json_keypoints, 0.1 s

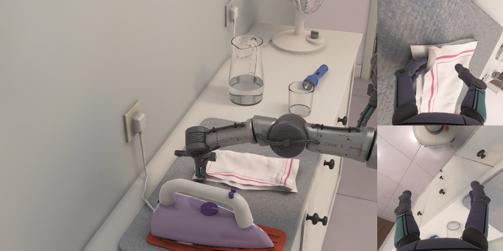R 274 26 934, 0 0 -100, 0 100 0, 83, tips 0 -50 96, 8 49 97, -8 49 97. L 392 487 859, 46 -29 -84, 65 -53 55, 42, tips 0 28 96, 8 -24 98, -8 -27 97. Camera -718 970 1760, 78 -31 -54, -39 -92 -4
{"right": {"points": [274.2, 25.6, 1054.0, 274.4, -26.0, 934.0, 274.3, 77.2, 934.0], "thumb": [0.0, -49.8, 96.1], "index": [7.6, 49.0, 96.9], "middle": [-7.6, 49.0, 96.9]}, "left": {"points": [336.2, 521.9, 959.1, 412.1, 470.1, 875.9, 371.7, 503.2, 841.8], "thumb": [0.0, 28.0, 96.4], "index": [7.6, -24.4, 97.7], "middle": [-7.6, -27.0, 97.0]}}

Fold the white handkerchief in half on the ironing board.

{"right": {"points": [274.2, 25.5, 1054.0, 274.4, -26.1, 934.0, 274.3, 77.1, 934.1]}, "left": {"points": [336.9, 521.2, 961.7, 415.2, 467.4, 880.4, 370.1, 504.4, 842.4], "thumb": [0.0, 31.0, 96.1], "index": [7.6, -30.1, 96.8], "middle": [-7.6, -30.7, 96.3]}}
